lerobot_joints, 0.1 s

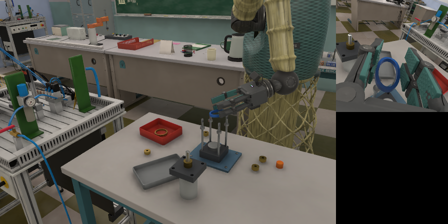R joints 130 -4 11 113 -100 -78 -19, 744 -307 224, 39 -89 -25, -92 -40 0, 40. Torso joints 669. Base. Camera 1600 -281 607, -88 -21 -43, -21 98 -5
{"j1.pos": 130.5, "j2.pos": -3.6, "j3.pos": 11.4, "j4.pos": 113.4, "j5.pos": -100.4, "j6.pos": -78.4, "j7.pos": -18.6, "grip.pos": 36, "t1.pos": 668.7, "forward.pos": 0.0, "left.pos": 0.0, "turn_left.pos": 0.0}

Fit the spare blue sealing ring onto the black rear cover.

{"j1.pos": 130.9, "j2.pos": -3.2, "j3.pos": 10.8, "j4.pos": 116.6, "j5.pos": -101.1, "j6.pos": -78.7, "j7.pos": -15.8, "grip.pos": 36, "t1.pos": 669.4, "forward.pos": -0.1, "left.pos": 0.0, "turn_left.pos": 0.0}
